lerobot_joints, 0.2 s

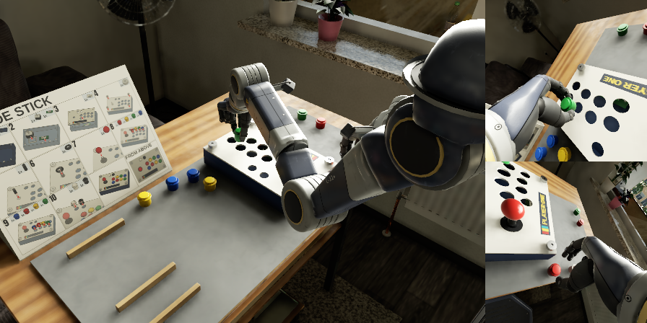R joints 16 -23 -39 121 -43 -79 50, 305 -155 76, 0 0 -100, 83 -55 0, 45, tips 14 17 124, 23 77 126, 6 77 125, -10 40 66, -22 39 60. L joints -16 38 -8 66 10 -68 -7, 568 -18 111, -1 1 -100, -86 51 1, 23, tips 15 -29 124, 23 -66 125, 6 -67 125, -10 -42 56, -22 -42 51. Torso joints 684. Base. Camera -35 630 715, 53 -58 -62, -73 -68 2
{"right_j1.pos": 16.0, "right_j2.pos": -23.1, "right_j3.pos": -38.6, "right_j4.pos": 120.5, "right_j5.pos": -42.6, "right_j6.pos": -79.0, "right_j7.pos": 50.2, "right_grip.pos": 47, "right_thumb_x.pos": 14.4, "right_thumb_y.pos": 16.9, "right_thumb_z.pos": 124.4, "right_index_x.pos": 23.3, "right_index_y.pos": 76.9, "right_index_z.pos": 125.7, "right_middle_x.pos": 6.4, "right_middle_y.pos": 77.1, "right_middle_z.pos": 125.4, "right_ring_x.pos": -9.8, "right_ring_y.pos": 40.2, "right_ring_z.pos": 66.0, "right_little_x.pos": -21.6, "right_little_y.pos": 38.9, "right_little_z.pos": 59.6, "left_j1.pos": -15.7, "left_j2.pos": 37.8, "left_j3.pos": -8.0, "left_j4.pos": 65.9, "left_j5.pos": 10.0, "left_j6.pos": -68.4, "left_j7.pos": -7.4, "left_grip.pos": 24, "left_thumb_x.pos": 15.0, "left_thumb_y.pos": -28.6, "left_thumb_z.pos": 123.9, "left_index_x.pos": 23.2, "left_index_y.pos": -66.3, "left_index_z.pos": 125.4, "left_middle_x.pos": 6.1, "left_middle_y.pos": -66.7, "left_middle_z.pos": 124.9, "left_ring_x.pos": -10.1, "left_ring_y.pos": -42.2, "left_ring_z.pos": 56.0, "left_little_x.pos": -22.1, "left_little_y.pos": -42.1, "left_little_z.pos": 51.0, "t1.pos": 683.7, "forward.pos": 0.0, "left.pos": 0.0, "turn_left.pos": 0.0}

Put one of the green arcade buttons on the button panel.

{"right_j1.pos": 16.0, "right_j2.pos": -23.1, "right_j3.pos": -38.6, "right_j4.pos": 120.5, "right_j5.pos": -42.6, "right_j6.pos": -79.0, "right_j7.pos": 50.3, "right_grip.pos": 47, "right_thumb_x.pos": 14.5, "right_thumb_y.pos": 16.7, "right_thumb_z.pos": 124.4, "right_index_x.pos": 23.3, "right_index_y.pos": 77.0, "right_index_z.pos": 125.6, "right_middle_x.pos": 6.4, "right_middle_y.pos": 77.2, "right_middle_z.pos": 125.3, "right_ring_x.pos": -9.8, "right_ring_y.pos": 40.3, "right_ring_z.pos": 65.8, "right_little_x.pos": -21.4, "right_little_y.pos": 38.8, "right_little_z.pos": 59.7, "left_j1.pos": -16.0, "left_j2.pos": 37.2, "left_j3.pos": -8.1, "left_j4.pos": 64.9, "left_j5.pos": 10.0, "left_j6.pos": -66.7, "left_j7.pos": -7.3, "left_grip.pos": 9, "left_thumb_x.pos": 16.2, "left_thumb_y.pos": -37.4, "left_thumb_z.pos": 121.7, "left_index_x.pos": 22.8, "left_index_y.pos": -62.3, "left_index_z.pos": 124.5, "left_middle_x.pos": 5.7, "left_middle_y.pos": -62.6, "left_middle_z.pos": 123.4, "left_ring_x.pos": -10.2, "left_ring_y.pos": -42.4, "left_ring_z.pos": 55.9, "left_little_x.pos": -21.5, "left_little_y.pos": -41.7, "left_little_z.pos": 51.2, "t1.pos": 683.7, "forward.pos": -0.1, "left.pos": -0.1, "turn_left.pos": 0.0}
